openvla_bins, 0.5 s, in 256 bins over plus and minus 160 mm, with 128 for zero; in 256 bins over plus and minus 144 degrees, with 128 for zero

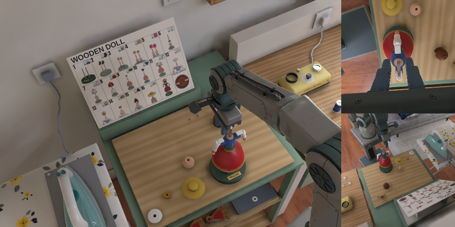R 151 39 1025, 6 57 82, -42 -73 54, 23. Camera 1201, -10 -56 -82

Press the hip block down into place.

147 119 132 128 130 127 54
